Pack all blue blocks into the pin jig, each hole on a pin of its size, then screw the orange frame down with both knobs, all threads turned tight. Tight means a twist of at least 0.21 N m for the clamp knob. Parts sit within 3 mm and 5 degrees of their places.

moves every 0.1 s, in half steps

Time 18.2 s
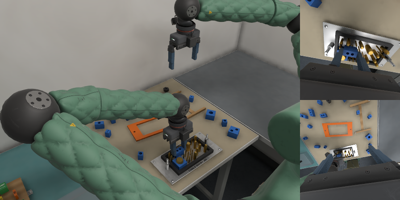C538 R530632477500600500580500559110e651599503 L525701424507599490580500560041e435593354

L501498498
hold
hold
hold
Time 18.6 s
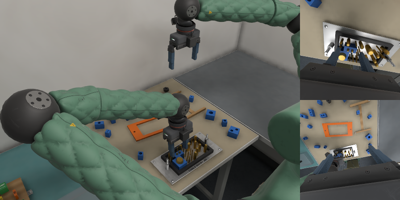C538 R530632477500600500580500559110e651599503 L525701424507599490580500560058e435593354

L495492498
L486482496e494500484
L460474496502504501500e484504462
L426474494504510502500e467520435
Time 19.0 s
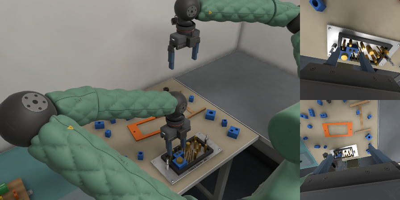C538 R530632477500600500580500559110e651599503 L522699424507599490581500559058e434592349

L397480490507518503500e456534415
L378488490508524506500e453544407
L371496491508526506500e457550409
L369506490508526506500e461554411
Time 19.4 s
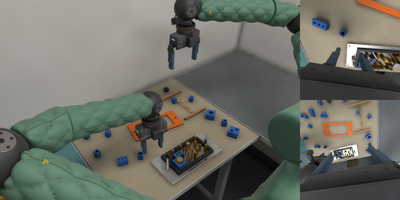C538 R530632477500600500580500559110e651599503 L499696422504600495588499547058e424600327

L379512493508524506500e466554424
L387520494507520505500e470554434
L415522495505514504500e481542459
L450522495e486538483
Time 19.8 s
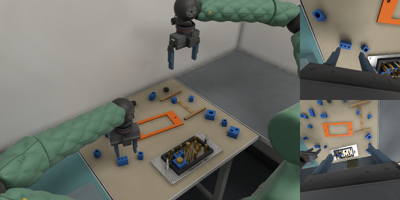C538 R530632476500600500580500559110e651599503 L473700421501600500595499532058e418611311

L478516499e487532501
Le492520509
hold
hold
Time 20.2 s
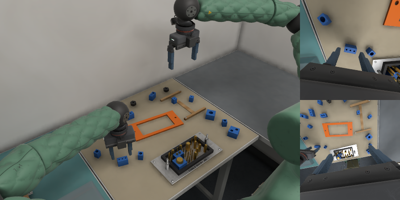C538 R530632477500600500580500559110e651599503 L468703420500600500595500530058e417615310

hold
L503498499
hold
L504498500
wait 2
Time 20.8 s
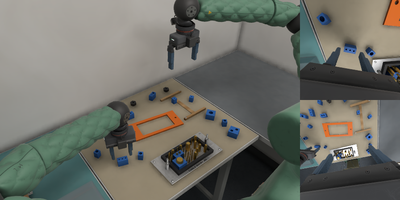C538 R530632477500600500580500559110e651599503 L469703420500600500595500530058e417615310

hold
L502514501
L503528499
L503528499
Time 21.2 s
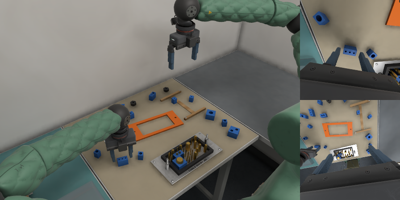C538 R530632477500600500580500559110e651599503 L469707421500600500595500530058e416616311

L503518499
L503508499
hold
hold
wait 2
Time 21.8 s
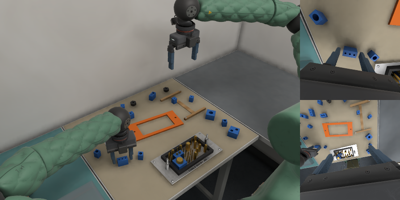C538 R530632477500600500580500559110e651599503 L469709420500600500595500530058e416617312

hold
L502496501
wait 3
L503496499500500500460
L503496499500500500460
L501498498500500500460
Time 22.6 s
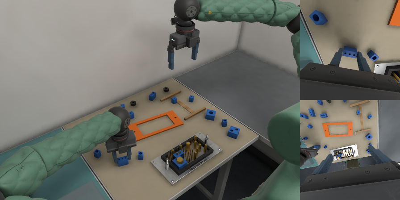C538 R530632477500600500580500559110e651599503 L469709421500600500595500530044e416617312

L501498498500500500490
L504490500500500500490
L506476501500500500490e505488509
L524456500500498500500e510476513
